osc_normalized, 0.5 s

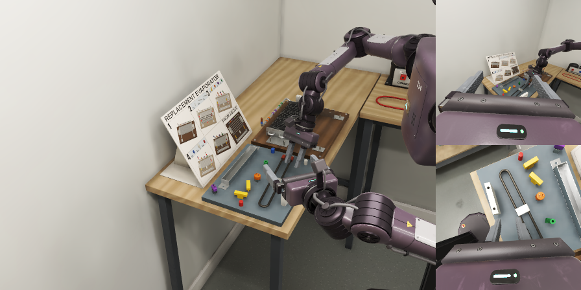R 447 -138 113, 24 33 -91, 80 -60 -1, 32. L 457 274 403, 44 -90 -7, -90 -44 -2, 110. Base. Camera 467 1142 1045, 15 -82 -56, -99 -15 -5

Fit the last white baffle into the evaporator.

[0.033, 0.471, -0.070, -0.009, 0.007, 0.275, 0.42, 0.000, 0.005, -0.001, 0.000, 0.000, 0.000, -1.00, 0.000, 0.000, 0.000]
